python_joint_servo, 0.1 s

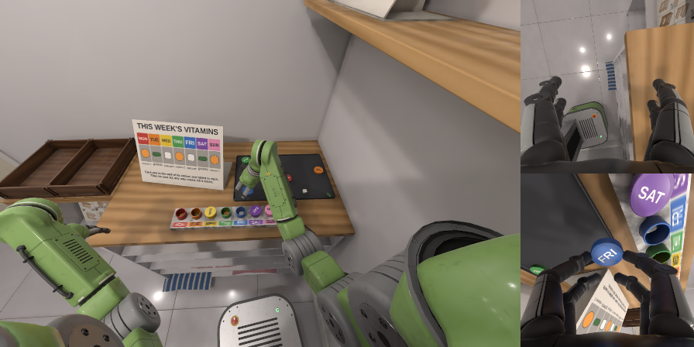R joints -13 4 41 82 140 141 2, 550 -30 99, 22 29 -93, -80 60 -1, 43, tips 18 -29 147, 18 30 147, -18 18 144, -18 -18 144. L joints 40 -24 80 66 118 139 -114, 383 503 113, 8 27 -96, 96 -29 0, 126, tips 18 74 147, 18 -74 147, -18 -74 147, -18 74 147. Torso joints 715. Base. Camera 109 -13 698, 64 -12 -76, -19 -98 0
right.servo_j([-0.223, 0.073, 0.710, 1.430, 2.442, 2.453, 0.031])
right.gripper.move(0.043)
right.move_thumb(0.018, -0.029, 0.147)
right.move_index(0.018, 0.030, 0.147)
right.move_middle(-0.018, 0.018, 0.144)
right.move_ring(-0.018, -0.018, 0.144)
left.servo_j([0.703, -0.421, 1.397, 1.157, 2.056, 2.422, -1.988])
left.gripper.move(0.126)
left.move_thumb(0.018, 0.074, 0.147)
left.move_index(0.018, -0.074, 0.147)
left.move_middle(-0.018, -0.074, 0.147)
left.move_ring(-0.018, 0.074, 0.147)
torso.move(0.715)
base.move(0.000, 0.000, 0.000)

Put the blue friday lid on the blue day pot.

right.servo_j([-0.286, -0.041, 0.770, 1.495, 2.419, 2.520, -0.069])
right.gripper.move(0.028)
right.move_thumb(0.018, -0.019, 0.144)
right.move_index(0.018, 0.015, 0.143)
right.move_middle(-0.018, 0.015, 0.144)
right.move_ring(-0.018, -0.015, 0.144)
left.servo_j([0.702, -0.420, 1.396, 1.157, 2.057, 2.421, -1.987])
